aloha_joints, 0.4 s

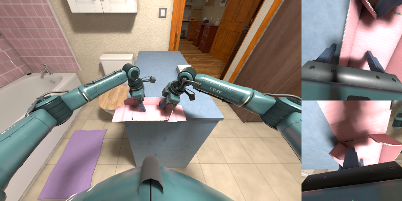R joints 74 34 -76 95 -99 72 -31, 514 -66 896, 16 37 -91, -99 4 -16, 0. L joints 72 19 -71 76 75 -86 -36, 546 40 878, 7 -22 -97, -100 -3 -7, 85. Torso joints 355. Base. Head 0 42. Camera 111 0 1289, 74 0 -67, 0 -100 0
[1.256, 0.330, -1.231, 1.326, 1.301, -1.493, -0.623, 0.77, 1.284, 0.596, -1.320, 1.654, -1.736, 1.261, -0.547, 0.00, 0.355, 0.000, 0.000, 0.000, 0.000, 0.732]

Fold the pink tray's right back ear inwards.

[1.238, 0.335, -1.247, 1.337, 1.274, -1.467, -0.618, 0.78, 1.283, 0.594, -1.320, 1.643, -1.733, 1.260, -0.556, 0.00, 0.354, 0.000, 0.000, 0.000, 0.001, 0.732]
